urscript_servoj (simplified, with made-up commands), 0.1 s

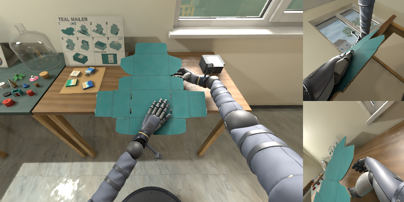R joints 57 13 -20 24 112 -66 -14, 720 -119 840, -16 98 -14, 99 16 0, 63, tips 15 8 124, 21 86 126, 4 86 125, -12 87 122, -27 89 109. L joints -5 2 -30 97 -52 -3 39, 518 -38 718, 77 -26 -58, -44 44 -78, 29, tips 55 -104 74, 26 -143 98, 4 -153 103, -18 -144 97, -39 -123 85. Torso joints 591. Base. Head 0 49. Camera 127 0 1300, 66 0 -75, 0 -100 0
right: servoj([0.9895, 0.2343, -0.3495, 0.4102, 1.9623, -1.1525, -0.2511])
right: rq_move(86)
right: set_thumb([0.015, 0.008, 0.124])
right: set_index([0.021, 0.086, 0.126])
right: set_middle([0.004, 0.086, 0.125])
right: set_ring([-0.012, 0.087, 0.122])
right: set_little([-0.027, 0.089, 0.109])
left: servoj([-0.0790, 0.0406, -0.5298, 1.6969, -0.9107, -0.0511, 0.6763])
left: rq_move(179)
left: set_thumb([0.055, -0.104, 0.074])
left: set_index([0.026, -0.143, 0.098])
left: set_middle([0.004, -0.153, 0.103])
left: set_ring([-0.018, -0.144, 0.097])
left: set_little([-0.039, -0.123, 0.085])
set_torso([0.591])
set_base([0.000, 0.000, 0.0000])
set_head([0.0002, 0.8512])

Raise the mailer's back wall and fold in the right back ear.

right: servoj([0.9475, 0.2193, -0.3605, 0.5260, 1.9368, -1.0875, -0.1785])
right: set_thumb([0.015, 0.007, 0.124])
left: servoj([-0.0753, 0.0379, -0.5281, 1.6877, -0.9122, -0.0569, 0.6747])
left: rq_move(178)
left: set_thumb([0.056, -0.103, 0.075])
left: set_index([0.027, -0.143, 0.096])
left: set_middle([0.004, -0.154, 0.102])
left: set_ring([-0.017, -0.144, 0.099])
set_base([0.000, 0.000, 0.0005])
